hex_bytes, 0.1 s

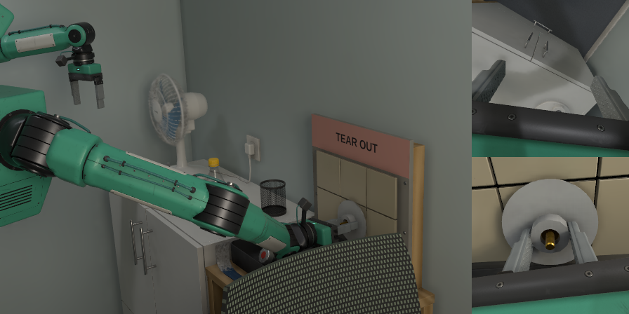R 262 689 1673, 87 1 49, 48 -11 -87, 45. L -479 380 2014, 0 100 0, -75 0 66, 110. Base. Camera 822, -2 28 96, 100 6 0

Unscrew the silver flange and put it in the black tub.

8027FA8067F97FF54AAE8800800800800800800000800800800
